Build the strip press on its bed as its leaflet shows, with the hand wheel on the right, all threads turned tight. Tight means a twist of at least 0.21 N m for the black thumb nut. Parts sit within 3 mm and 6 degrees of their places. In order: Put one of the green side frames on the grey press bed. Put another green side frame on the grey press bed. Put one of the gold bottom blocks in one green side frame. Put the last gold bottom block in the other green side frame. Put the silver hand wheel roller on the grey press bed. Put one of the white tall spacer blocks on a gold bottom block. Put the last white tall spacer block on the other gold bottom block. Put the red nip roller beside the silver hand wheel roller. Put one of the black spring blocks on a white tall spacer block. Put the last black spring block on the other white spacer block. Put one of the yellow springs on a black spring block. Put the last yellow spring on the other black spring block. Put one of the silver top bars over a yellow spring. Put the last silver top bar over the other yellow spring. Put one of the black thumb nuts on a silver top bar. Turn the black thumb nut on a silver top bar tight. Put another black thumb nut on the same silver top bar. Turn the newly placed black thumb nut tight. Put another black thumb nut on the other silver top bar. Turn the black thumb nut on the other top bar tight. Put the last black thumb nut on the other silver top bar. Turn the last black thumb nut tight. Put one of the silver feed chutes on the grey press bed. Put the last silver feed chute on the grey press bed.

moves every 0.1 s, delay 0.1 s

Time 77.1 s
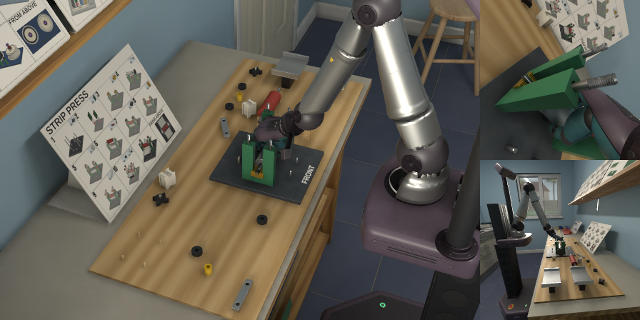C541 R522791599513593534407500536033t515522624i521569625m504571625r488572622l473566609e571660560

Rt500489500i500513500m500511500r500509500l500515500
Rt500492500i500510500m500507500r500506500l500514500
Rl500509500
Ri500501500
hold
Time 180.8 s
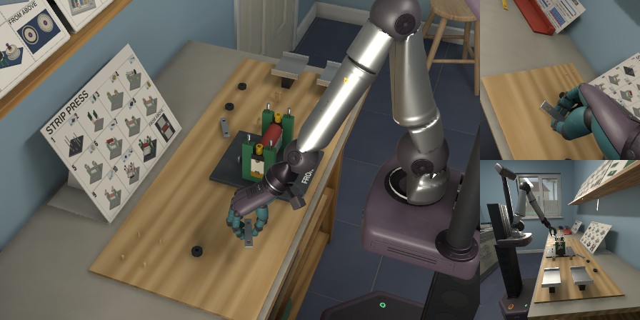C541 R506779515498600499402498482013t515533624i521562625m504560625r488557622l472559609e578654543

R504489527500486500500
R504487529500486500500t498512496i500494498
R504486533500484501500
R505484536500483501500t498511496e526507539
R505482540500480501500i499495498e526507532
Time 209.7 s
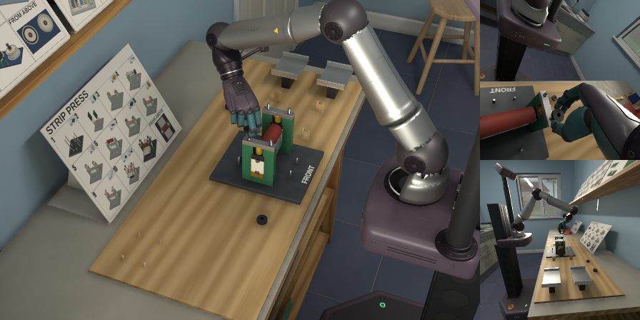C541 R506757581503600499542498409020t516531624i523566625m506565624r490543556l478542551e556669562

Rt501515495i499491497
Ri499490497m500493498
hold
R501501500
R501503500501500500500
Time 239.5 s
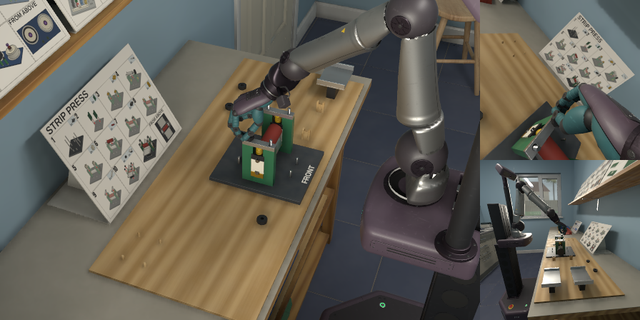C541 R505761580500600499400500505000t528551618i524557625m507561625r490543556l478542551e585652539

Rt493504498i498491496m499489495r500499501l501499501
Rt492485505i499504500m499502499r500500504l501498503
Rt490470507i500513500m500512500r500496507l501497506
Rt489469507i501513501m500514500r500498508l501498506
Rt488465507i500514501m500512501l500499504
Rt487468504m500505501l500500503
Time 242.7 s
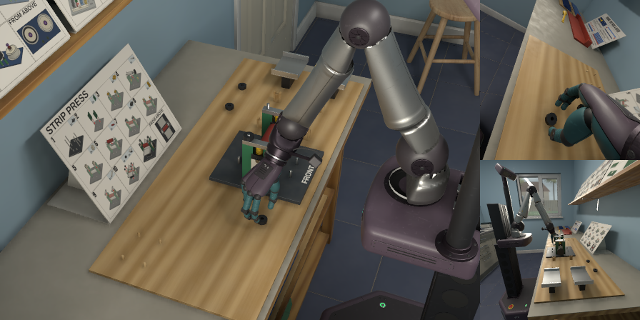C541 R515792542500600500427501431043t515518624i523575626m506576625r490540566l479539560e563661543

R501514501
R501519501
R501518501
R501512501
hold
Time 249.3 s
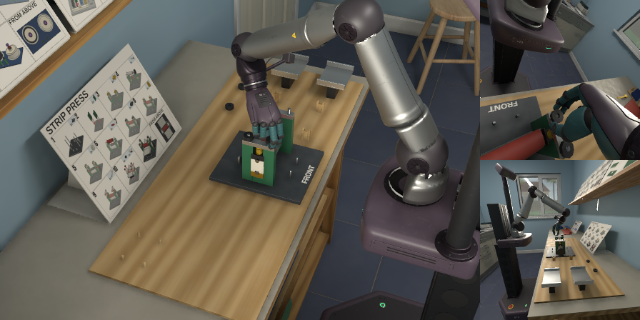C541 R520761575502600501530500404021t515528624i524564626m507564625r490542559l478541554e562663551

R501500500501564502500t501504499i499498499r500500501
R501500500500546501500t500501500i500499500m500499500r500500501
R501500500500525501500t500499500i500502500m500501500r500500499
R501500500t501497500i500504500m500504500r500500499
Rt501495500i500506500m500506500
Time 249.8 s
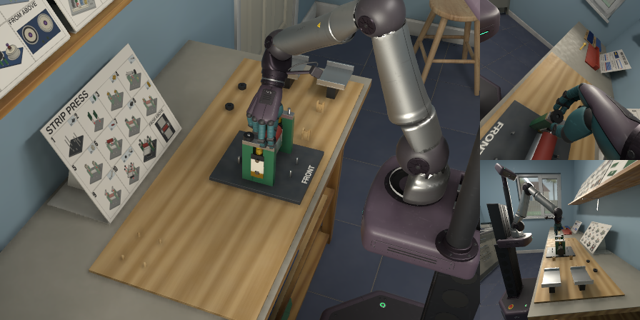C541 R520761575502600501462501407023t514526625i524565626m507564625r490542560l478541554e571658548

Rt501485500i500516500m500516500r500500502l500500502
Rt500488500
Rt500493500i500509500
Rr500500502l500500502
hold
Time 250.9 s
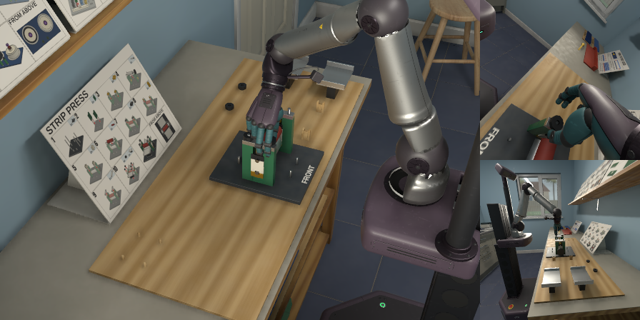C541 R519762571500600500462500408054t514512625i524581626m507581625r490541565l478541558e572657547

R503500483l501499501
R498499484t501506499
R493499485t501509499
R488499490t499511499
R484499495t496511499
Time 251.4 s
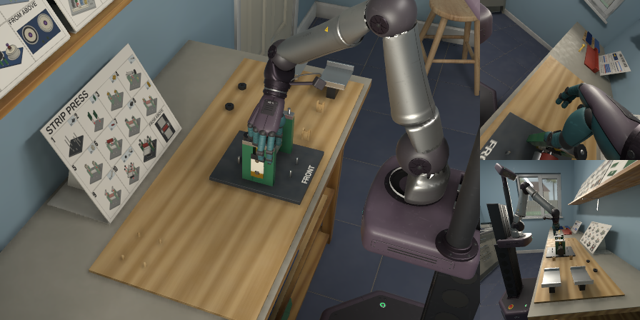C541 R520762565500600500462500408057t520509624i524581626m507581625r490541566l479539560e576655544

R484500503t494508500
R486500509t492504500e489505509
R491500514500499500500t491500500
R497500517t493495500
R504501516t495492501
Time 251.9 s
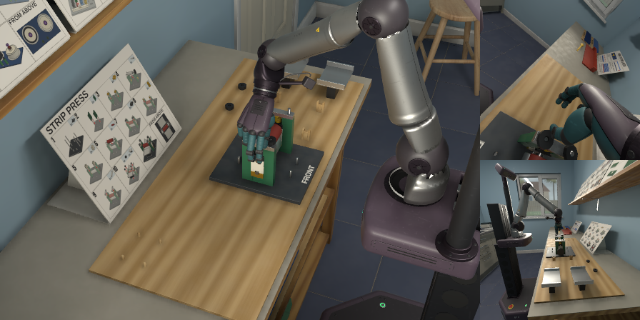C541 R513762567500600500462500407042t512524623i524581626m507581625r490541566l479539560e571657547

R509501514t498489501
R514500510t501488501
R517500505t504489501
R518500498t507492501
R516500493t509496501
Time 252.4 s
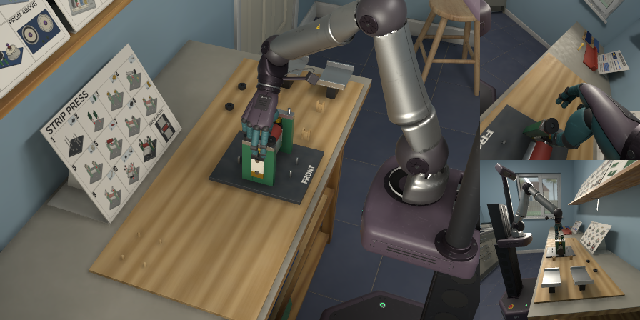C541 R517762571500600500462500407055t507510624i524581626m507581625r490541566l479539560e572657548

R511500488t509500500
R506499485t508504500
R499499485t506507500
R494500487t502508500
R489500492t500509500
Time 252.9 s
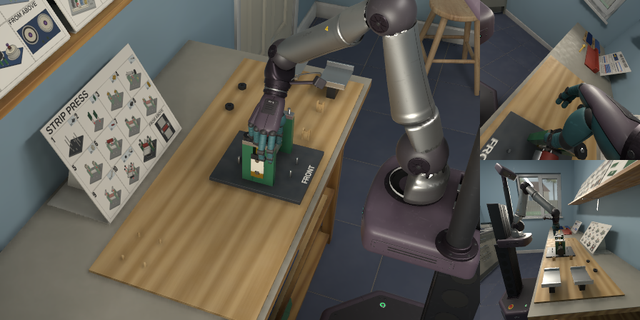C541 R520762566500600500462500407060t520506624i524581626m507581625r490541566l479539560e576655545

R486500496t497510500
R484499503t495509500
R485500508t493507500
R489500514t491501500
R496501518t488495500
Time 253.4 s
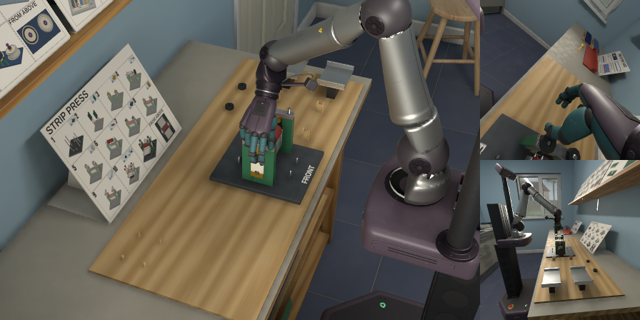C541 R515762565501600500462500408043t524523624i524581626m507581625r490541566l479539560e573656545

R503501519t487491501
R509501517t490487501
R515501512t495484501
R517500506t501486500
R514500502t504490500
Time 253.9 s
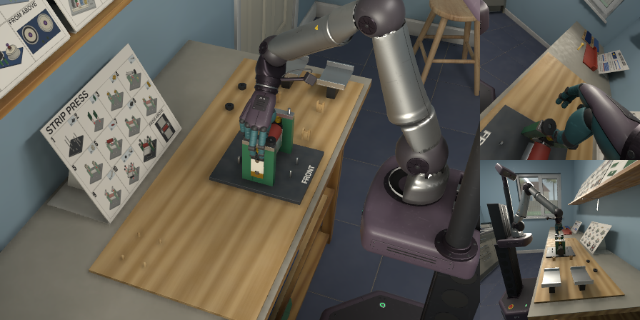C541 R516762571500600500462500407051t506515624i524581626m507581625r490541566l479539560e571657548

Rt507494501
R503500500t507499501
Rt505502501
Rt503506500
Rt502507500
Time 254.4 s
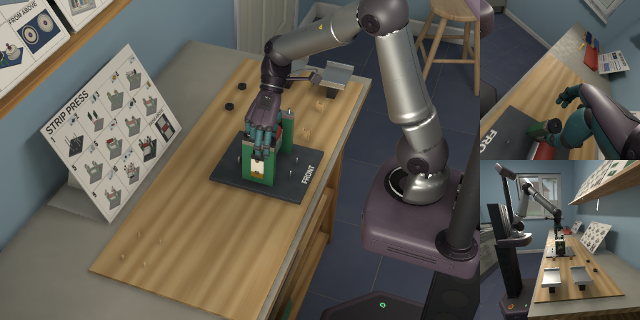C541 R518762571500600500462500407059t514507624i524581626m507581625r490541566l479539560e573657548

Rt502507500
R503499497t502508500
R507499493
R509499489t503509500
R508499485t503510499
R502499484t503511499
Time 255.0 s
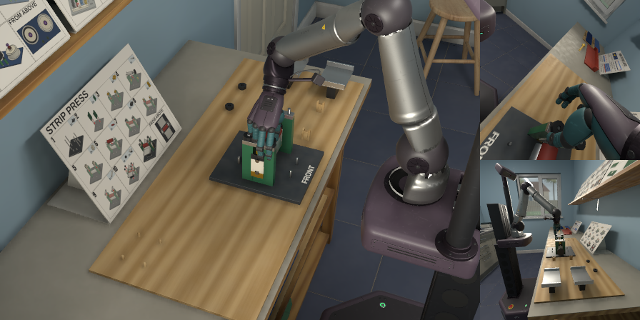C541 R521762569500600500462500407057t516509624i524581626m507581625r490541566l479539560e575656546

R495500485t501511499
R490500488t499510499
R486499493t497508500
R484499499t494505500
R484500506t493501500
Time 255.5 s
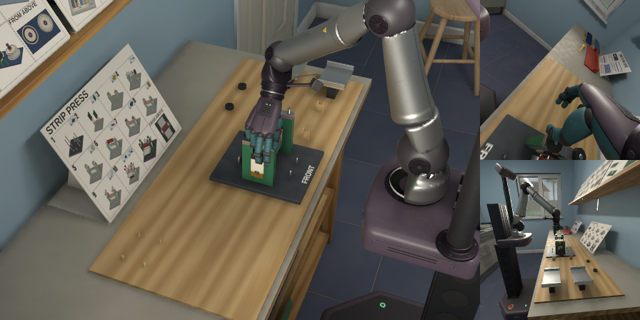C541 R517762564501600500462500407044t521522624i524581626m507581625r490541566l479539560e574656545

R488501511t492496500
R494500515t493493501
R500500517t494490501
R507500516t496488501
R512500513t500487501
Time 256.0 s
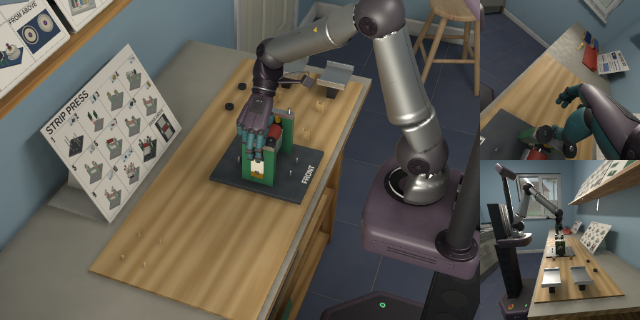C541 R513762568501600500462500407043t510522624i524581626m507581625r490541566l479539560e571657547

R517500507t503488500
R518500501t505490500
R517500495t507494500
R513500490t508499501
R508500487t506502501
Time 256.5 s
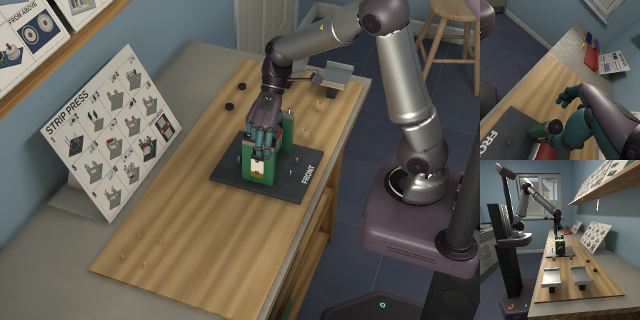C541 R520762569500600500462500407060t514506624i524581626m507581625r490541566l479539560e574656547

R501499486t504505501
R495499486t502506500
R491499489t500507500
R487500493t498509500
R485500499t495510500
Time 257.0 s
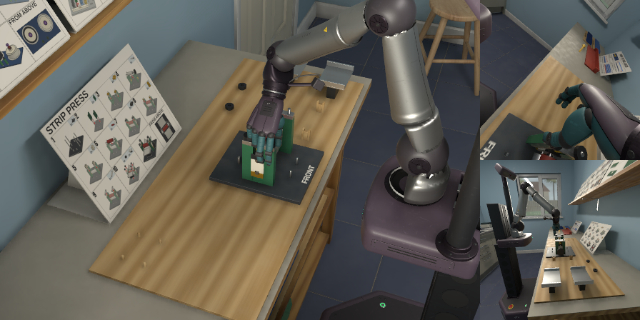C541 R519762564501600500462500408058t523508625i524581626m507581625r490541566l479539560e575656545

R484500506t493509500
R486500512
R491500517t489499500
R499501518t487493500
R507501518t489489500
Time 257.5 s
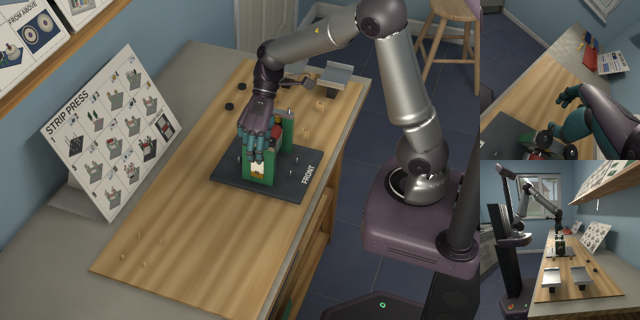C541 R513762566501600500462500407040t518526624i524581626m507581625r490541566l479539560e571657546

R512501514t493485500
R516500508t499485500
R515500503t503488500
R511499501t506492501
Rt508497501
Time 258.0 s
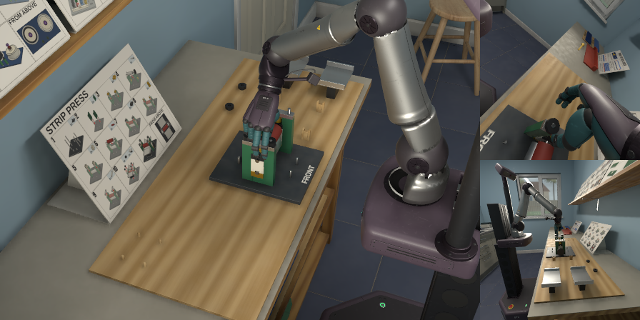C541 R518762571500600500462500407058t509507623i524581626m507581625r490541566l479539560e572657547

Rt506501501
Rt504505500
Rt502507500
R503500498t502507500
R507500494t502507500
R508500490t502508500
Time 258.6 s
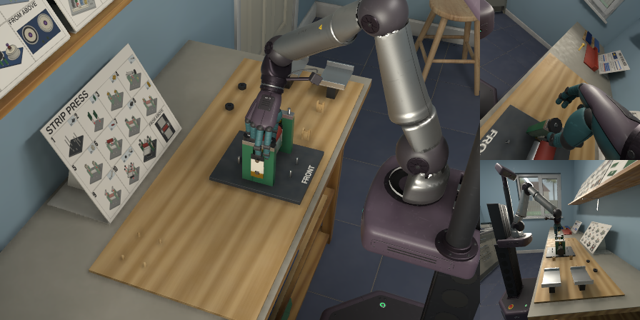C541 R519762571500600500462500407057t514509624i524581626m507581625r490541566l479539560e572657547

R508499487
R503499485t503510500
R497499485t502511500
R492500487t500511500
R488500491t497510500
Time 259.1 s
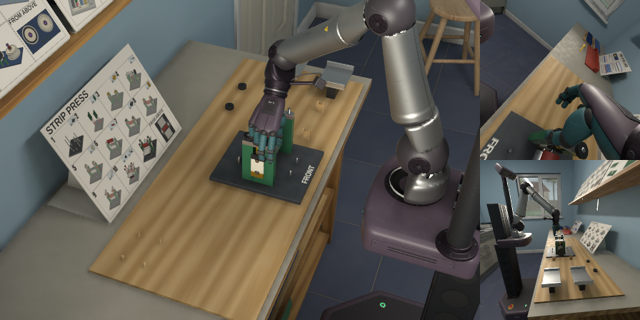C541 R520762566501600500462500407054t520512624i524581626m507581625r490541566l479539560e575656545

R486499496t495507500
R485499502t493504500
R484500504t492499500
R483500503t492496500
R487500508t494492500
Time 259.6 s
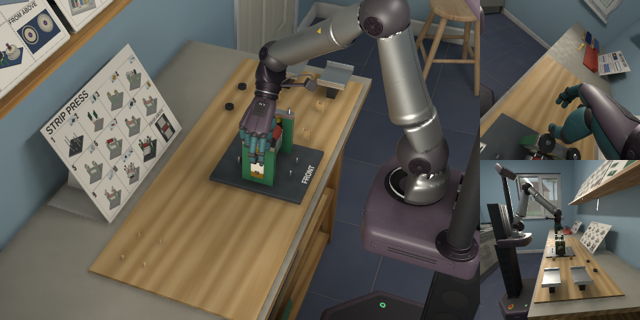C541 R514762565501600500462500407043t516523624i524581626m507581625r490541566l479539560e573657545

R495500521t499493500
R510498530t502495500
R527497530t503497500
R532496521500488501500t502505500i499494500m500490500
R523497510500466501500t501505500
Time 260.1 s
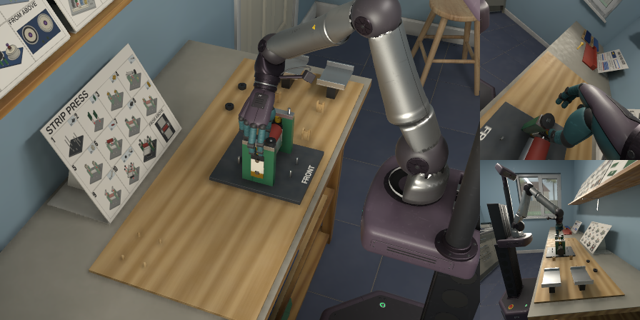C541 R516762574500600500463500407051t514514624i524580626m507580625r490541566l479539560e570658549

R510498504500446500500i500494500m500495500
R502500501500434499500t500504500i500494500m500497500
R500500500500443499500
R500500499500465499500t500499500i500498500m500499500
R501499499500485499500t500505499i500496499m500497499r500500499l500500499
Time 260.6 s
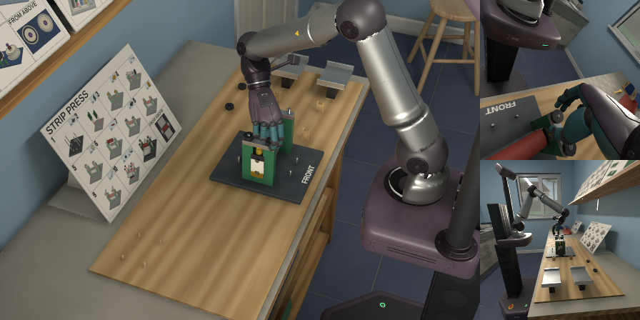C541 R520762575500600500539500408035t515521624i524571626m507571625r490541566l479539560e562663552

Rt500502500i500500499m499500500r500499500l500499500
Rt501507499i500495499m500497499r500500499l500500499
Rt500503500i500496500m500496500r500500501l500500501
Rt500503500i500497500
Rt500502501i500497501m500497501
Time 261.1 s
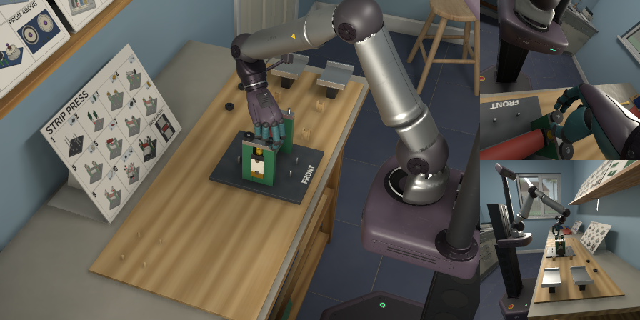C541 R520761575501600500542500409024t515526624i524566625m506566625r490540566l479539560e561663551

Rt500503501m500497501
Rt500503500i500499500m500499500r500500499l500500499
Rt501515495i499494497m500494497r500500497l500500498
Rt502522492i498490496m499491495l501500497
Rt501517494i499492497m499493497r500500497
Rt502517495i499491498m500492498r500500497l501501497
Rt502518495i499490498
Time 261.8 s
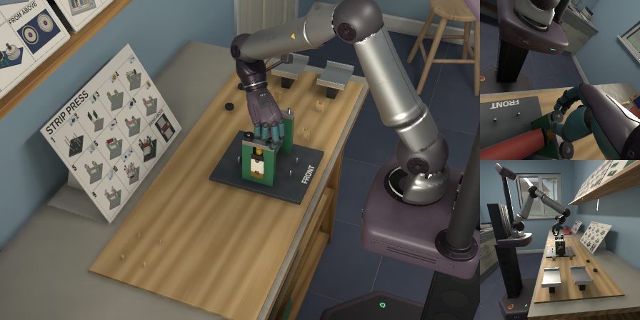C541 R520762575501600500542500409020t515529624i523564625m506564624r490540563l479539557e561663552

Rm500492497r500500497l500500498
Rt502517495i499491497r500500497l500500498
Rt502515496i499493498m499494498l500500498
R501500500500512501500t502522492i498489496m499491496r500501498l500501498
R501500500500533501500t504530488i497485495m499487495r499501498l500501498
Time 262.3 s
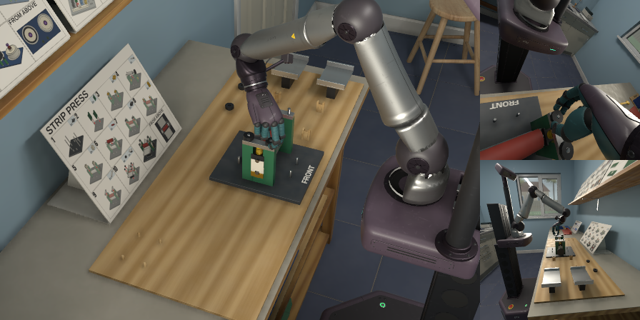C541 R520761575501600500542500409020t515529624i524563625m506563625r491540559l479540554e561663552

R501499500500553501500t504531487m500487494
R501499500500564500500t504531487i498484494m500486494r499501498l500501499e530485495
R501499500500567500500i498483494l500501499
R501499500500567500500r500501499
R501499500500567501500
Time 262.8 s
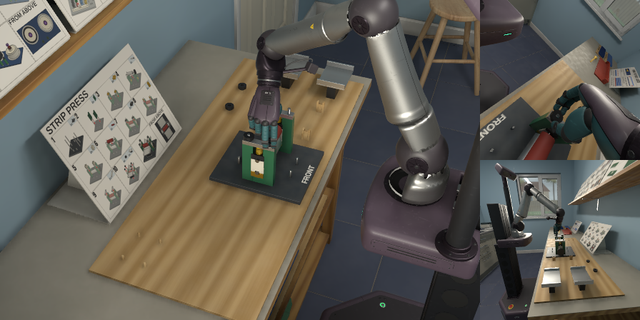C541 R520762575501600500473500404018t515530624i525563625m506562624r490542557l478541551e570658550

R501499499500567501500
R501499499500564501500
R501499500500559501500
R501499500501551500500
R501499500501545500500
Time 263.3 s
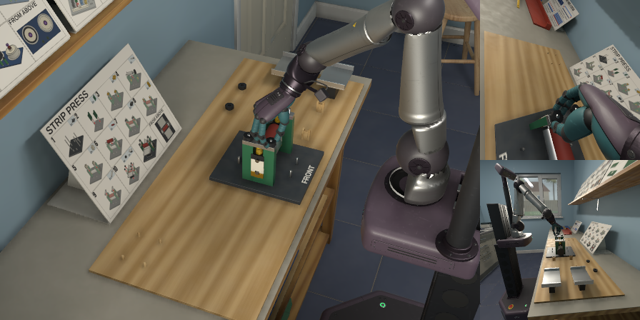C541 R520762575500600499405500467018t514530624i525563625m506562625r490542556l478542551e589652540

R501499500501533501500t503516495i498492497m500493497
R501499500501519501500t501500500i500499500m500499500
Rt502497500i500502500m500501500
R500499501500502500500t502496500i500504500m500503500
Rt502493500i500509500m500507499r500499502l500499501
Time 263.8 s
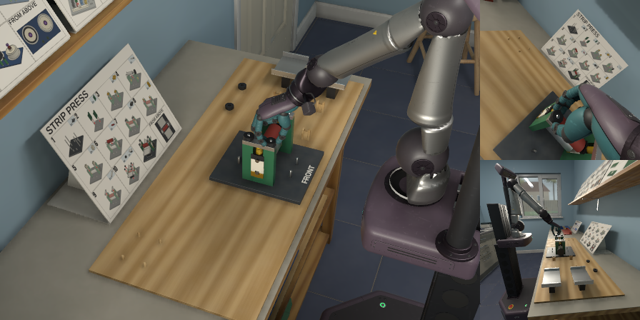C541 R520761575499600500401499512022t512528624i525564625m506564625r490542556l478542551e600650536

Rt502493500i499508500m500508500l500499504
Rt501496500i499504500m500505500r500499506l500499503
Rt501499500r500499504l501499505
R501500500500489500500l500500503
R501500500500471499500r500500502l500500503
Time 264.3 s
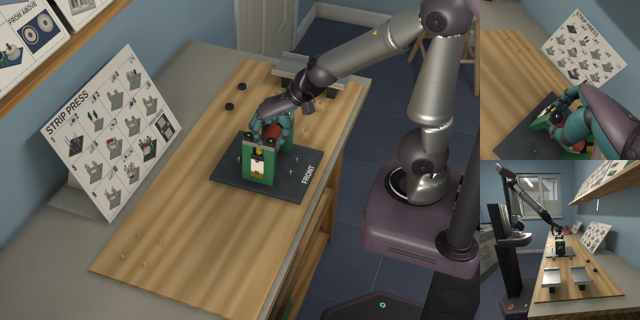C541 R520761575499600500401499512036t515521624i524572625m506572625r490540561l478540555e600650536

R501500500500454500500r500500502l500500502
R500500500500443500500r500500502
R500499501500439501500t500501500r500500502
R501499501499438500500r500500502l501500501
R502500501499438500500r500500502
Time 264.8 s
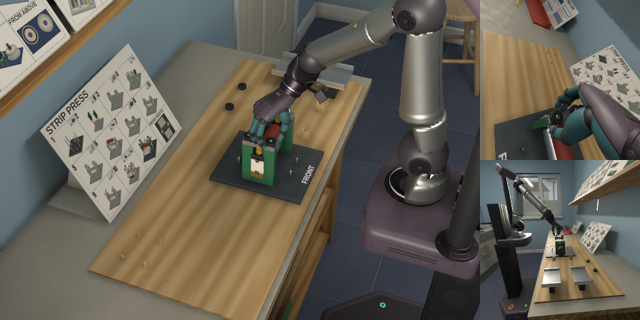C541 R520761575500600501412500452036t515521624i524572625m506572625r490540564l478540558e586652541

R502500500499438500500l501499501
R501500500499447500500
R501500500499467499500
hold
hold
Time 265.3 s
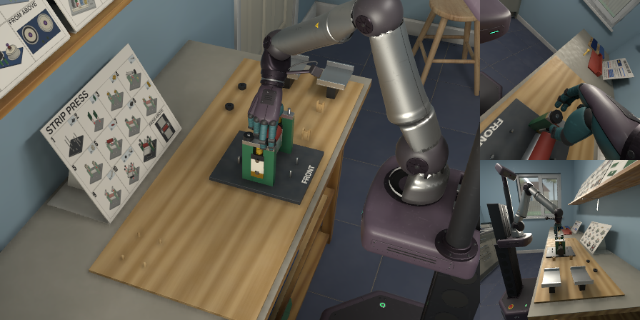C541 R520761575500600500475500403035t515522624i524572625m506572625r490540566l479539560e570658550

R501499500500499500500t500504500i500496500m500496500
R501499500
Ri500496500m500496500
Rt500503500i500496500m500496500
Ri500496500m500496500
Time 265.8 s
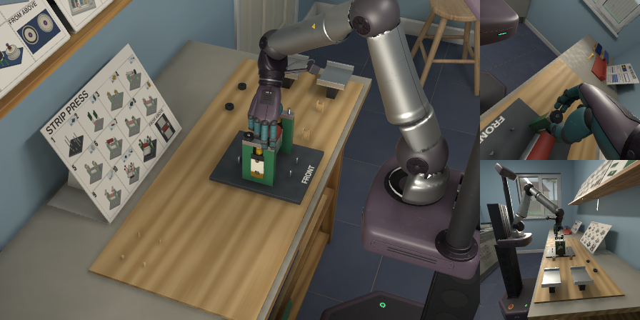C541 R520761575500600500478500402027t515526624i524567625m506568625r490540566l479539560e569659550

Rt500503500m500496500
Rt500501500i500499500m500499500
Rt501510498i499496499m500497499r500500498l500500498
Rt501517495i499493498m500493497r500500497l500500497
Rt501517495i499493498l501500497
Ri499491498m500492497r500500497l501500497
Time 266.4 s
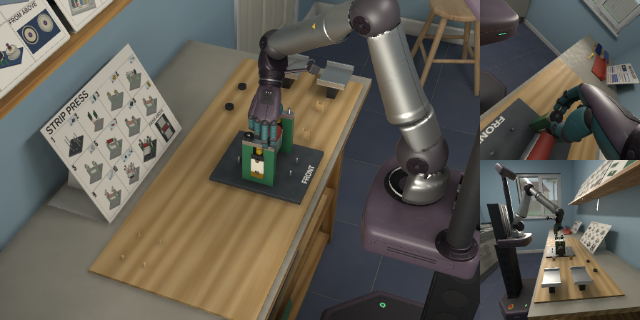C541 R520761575500600500478500402021t516528624i523564625m506564625r490540564l479539558e569659550

Rt501515496i499492498r500500497
Rt500514496l500500498
Rt500513497i499494498m499494498r500500497l500500498
Rt500512497l500500498
Rt500511497i499495498m500495498r500501497l500501498
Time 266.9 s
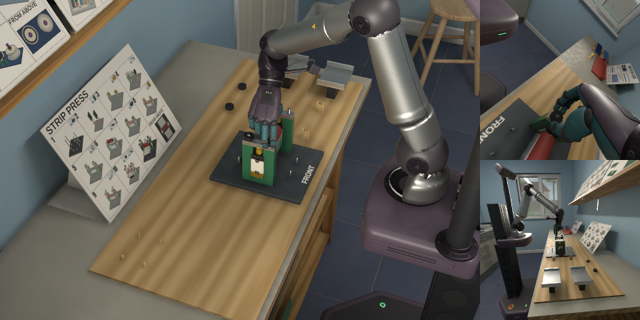C541 R520761575500600499478500402020t516528624i524563625m506564625r490540560l479539554e569659550

R501500500500507500500t501516495i499493497m500493497
R501500500500523500500t501521493i499490497m500491496l500501499
R501499500500538500500m500490496r500501499l500501499
R501499500500547501500t502521493
R500499500500548501500t505524492i498490497m499487495r499501499l500501499
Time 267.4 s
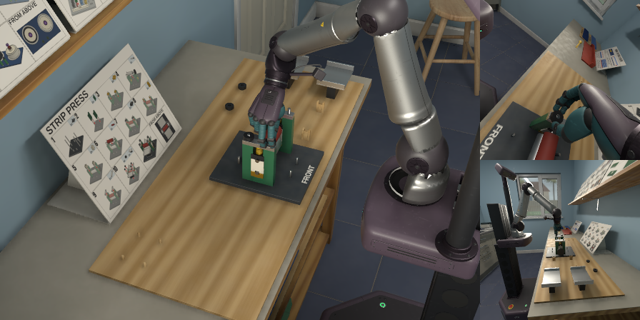C541 R520761575501600499452500412019t512529624i525562625m507564625r490541557l478541552e572657548

R500499500500545500500t507528490i497489496m498485494r499501499
R500499501500539500500t509530488i497488496m498483493
R500499501501533500500t511530488r500502499
R500499501501525501500i497488495m500485493
R500499501501515501500t513530488i497487495
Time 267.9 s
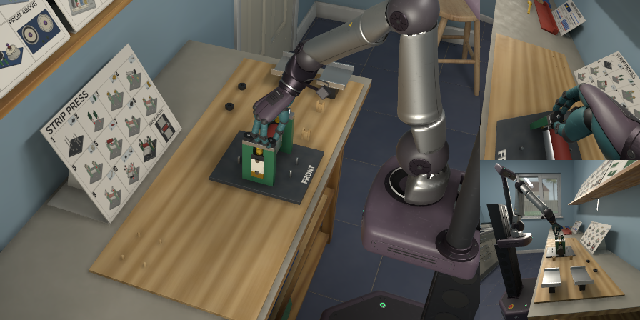C541 R520761575500600499411500455017t509530623i525560625m505563625r490543556l478542551e585653541

hold
R500499502500502500500
Rt516530488m500484493
hold
R500499501501505500500
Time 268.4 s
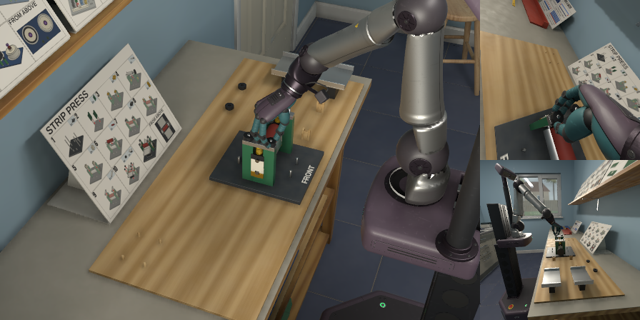C541 R520761575500600499407499463016t509531623i526560624m506564625r490543556l478542551e588652540

R500499501501514500500t517530487i495487495
R500499501500522500500
R500499501500525500500
R500499502500525500500
R500499502501523500500t517531487m498483492
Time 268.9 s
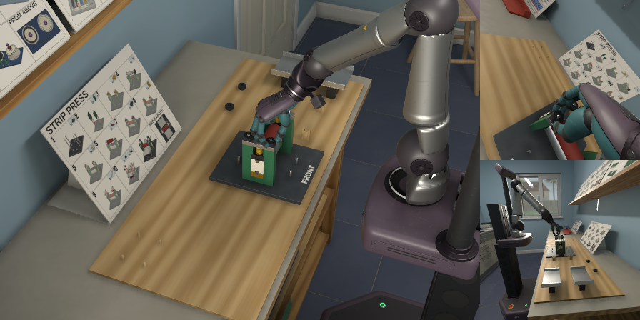C541 R520761575500600499401500489017t510530623i525560625m507564625r490543556l478542551e595651537

R500499502501519500500
R500499502501512500500
Rt518531486
hold
hold
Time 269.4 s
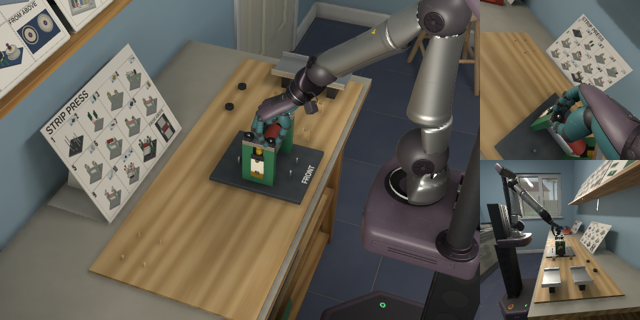C541 R520761574500600500400500505017t511530624i524560625m505564625r490543556l478542551e599650536

hold
Rt519531486
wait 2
Re496500496
hold
Rt507528488i497484494m501479491e494500493
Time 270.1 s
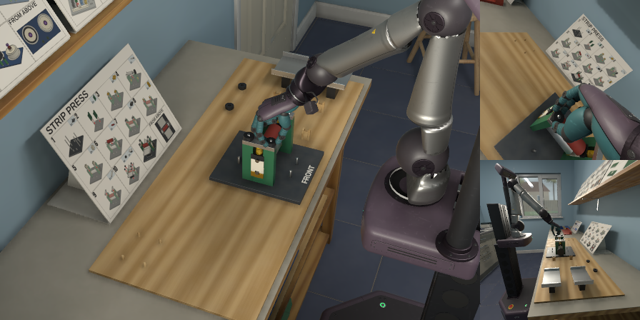C541 R520761574500600499400500505004t527542620i523558624m504563625r490543556l478542551e598650535

Rt490509497i498488495m501484493
Re495501493
Rt491509496i498486495m499485493
R505500503i498485495e492501491
Rt492509496e491501490
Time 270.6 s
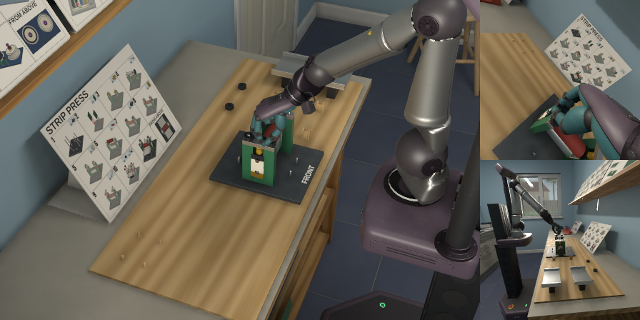C541 R519761575499600500400499506000t528552616i523558624m506559625r490543556l478542551e596651533

Rt492510496i497484494m499483492e488502486
Re487503485
Ri498483494e485504481
R505501503501508500500t492511494m499482491e490504479
R505501503501517500500i498482493e499503479
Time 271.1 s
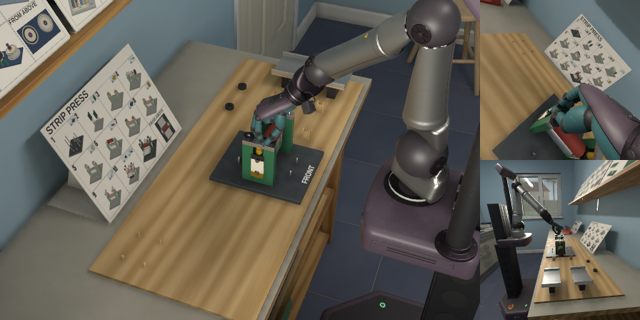C541 R519761575499600499400499507000t528553617i524558626m505559626r490543556l478542551e591652526

R506501503501524499500e502503476
R506502503500525499500t492512494
R506501502500523499500i495483493
R505501501501521499500m505484493
R504501502501515499500
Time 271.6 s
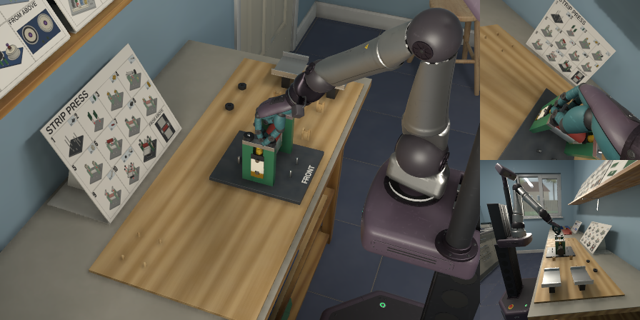C541 R519761575499600499408499538000t529552618i525556625m500557625r490543556l478542551e589654513

R505502502501509499500t491513493m504483491
hold
hold
Rt491514493i496484493
Rt494513493m505483492
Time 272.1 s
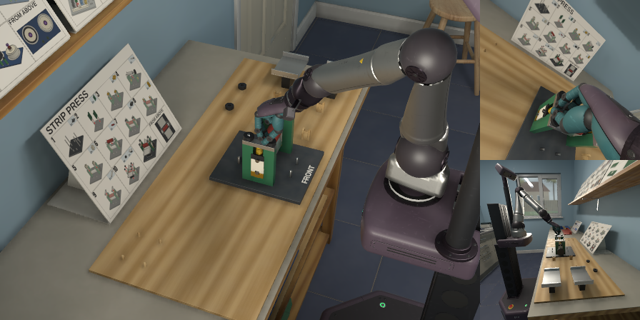C541 R519761575499600500412499548000t528551618i524556626m500557625r490543556l478542551e587656508

Rt492507497i498489495m505488494r500499501l500500501
Rt489489504i500502499m506500498r500498504l500500503
Rt490472506i500509499m506512499r500499506l500499505
Rt490470507i501511500m503513500r500498508l501498507
Rt487463507i501512501m502513500
Rt484465505i500508501m501506501l501499503
